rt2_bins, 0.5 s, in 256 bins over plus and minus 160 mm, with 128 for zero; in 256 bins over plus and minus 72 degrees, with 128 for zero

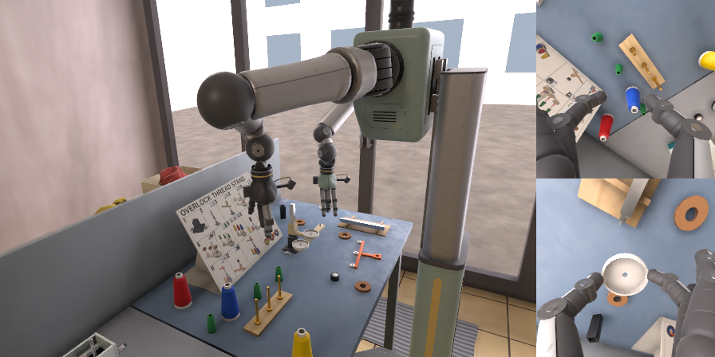R 359 -237 94, 1 0 -100, -52 85 0, 52, tips 0 -37 145, 23 85 142, 0 33 146, -23 85 142. L 323 298 247, -1 0 -100, -71 70 0, 46, tips 0 32 144, 23 -103 129, 0 -31 146, -23 -100 132. Base. Camera -169 1039 701, 51 -80 -33, -85 -52 -5

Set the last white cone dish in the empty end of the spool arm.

0 108 207 142 128 127 161 179 128 128 128 128 126 129 128 128 128 128 124 130 128 128 128 128 128 128 162 128 128 128 128 128 128 128 128 128 128 128 128 128 128 128
